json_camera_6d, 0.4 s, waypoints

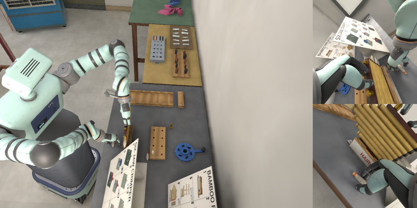R -242 218 1155, -5 60 80, 99 -4 10, 23, tips 13 21 104, 17 57 105, 3 57 105. L -156 87 1061, -7 58 81, -31 -79 53, 20, tips 13 -23 105, 18 -56 105, 4 -56 105. Base. Camera 1063, 5 -62 -78
{"right": {"position": [-0.242, 0.218, 1.155], "rotation": [-0.091, -0.803, 0.590, 0.994, -0.042, 0.096], "gripper": 0.023, "thumb": [0.013, 0.021, 0.104], "index": [0.017, 0.057, 0.105], "middle": [0.003, 0.057, 0.105]}, "left": {"position": [-0.156, 0.087, 1.061], "rotation": [-0.947, 0.218, -0.234, -0.313, -0.787, 0.531], "gripper": 0.020, "thumb": [0.013, -0.023, 0.105], "index": [0.018, -0.056, 0.105], "middle": [0.004, -0.056, 0.105]}, "base": [0.000, 0.000, 0.000]}

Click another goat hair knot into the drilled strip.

{"right": {"position": [-0.241, 0.221, 1.155], "rotation": [-0.091, -0.803, 0.589, 0.994, -0.041, 0.097], "gripper": 0.023, "thumb": [0.013, 0.022, 0.104], "index": [0.018, 0.057, 0.105], "middle": [0.003, 0.057, 0.105]}, "left": {"position": [-0.155, 0.091, 1.066], "rotation": [-0.947, 0.219, -0.234, -0.312, -0.795, 0.520], "gripper": 0.026, "thumb": [0.013, -0.023, 0.105], "index": [0.018, -0.067, 0.107], "middle": [0.004, -0.056, 0.105]}, "base": [0.000, 0.000, 0.000]}
